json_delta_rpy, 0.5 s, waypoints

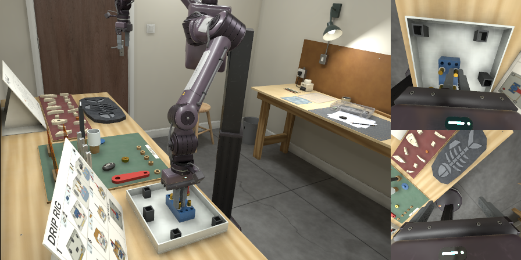R 504 -182 393, 0 0 -100, 0 -100 0, 110. L 41 669 65, 0 0 -100, 81 58 0, 10. Base. Camera -58 1468 655, 8 -92 -39, -99 -12 8

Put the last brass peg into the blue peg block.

{"right": {"position": {"x": -0.2, "y": -0.1, "z": 0.1}, "rotation": {"roll": 0.1, "pitch": 0.0, "yaw": 0.0}}, "left": {"position": {"x": 0.1, "y": -0.5, "z": -5.1}, "rotation": {"roll": 0.0, "pitch": 0.0, "yaw": 0.5}, "grip": 0.22}, "base": {"forward": 0.0, "left": -0.1, "turn_left": 0.0}}
